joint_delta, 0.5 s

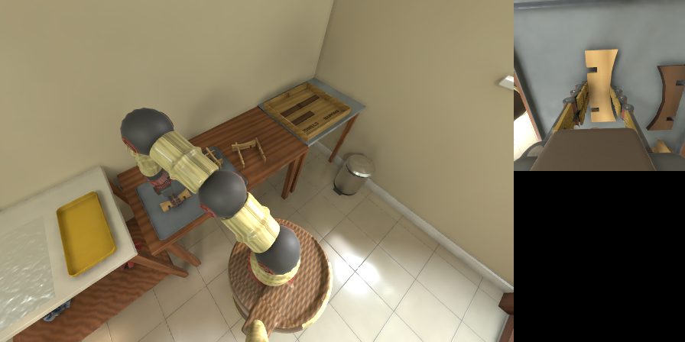R joints 0 48 8 96 0 27 -72, 642 4 25, 0 0 -100, 95 -31 0, 44. Torso joints 234. Base. Camera 20 132 964, 32 -47 -82, -83 -56 1

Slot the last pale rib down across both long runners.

R500467494514500524500491 B500500500
